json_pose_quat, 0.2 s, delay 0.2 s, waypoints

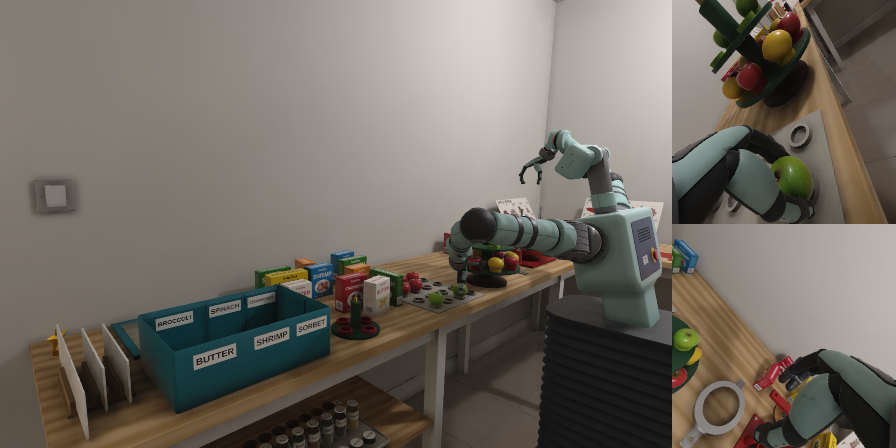R 455 -299 413, 0 0 -100, 100 0 0, 51, tips 12 7 104, 18 71 105, 4 71 105. L 449 215 36, 0 0 -100, -51 86 0, 46, tips 13 -8 105, 18 -65 105, 3 -67 105. Base. Camera -306 1463 479, 75 -64 -15, -65 -76 1
{"right": {"position": [0.455, -0.299, 0.413], "rotation": [0.001, 0.706, 0.709, 0.000], "gripper": 0.051, "thumb": [0.012, 0.007, 0.104], "index": [0.018, 0.071, 0.105], "middle": [0.004, 0.071, 0.105]}, "left": {"position": [0.449, 0.215, 0.036], "rotation": [0.000, -0.264, 0.964, -0.001], "gripper": 0.046, "thumb": [0.013, -0.008, 0.105], "index": [0.018, -0.065, 0.105], "middle": [0.003, -0.067, 0.105]}, "base": [0.000, 0.000, 0.000]}

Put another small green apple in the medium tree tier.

{"right": {"position": [0.454, -0.299, 0.413], "gripper": 0.052, "thumb": [0.012, 0.006, 0.104], "middle": [0.003, 0.071, 0.105]}, "left": {"position": [0.453, 0.208, 0.086], "rotation": [0.000, -0.266, 0.964, -0.002], "gripper": 0.031, "thumb": [0.013, -0.019, 0.104], "index": [0.017, -0.057, 0.104], "middle": [0.003, -0.063, 0.104]}, "base": [0.000, 0.001, -0.001]}
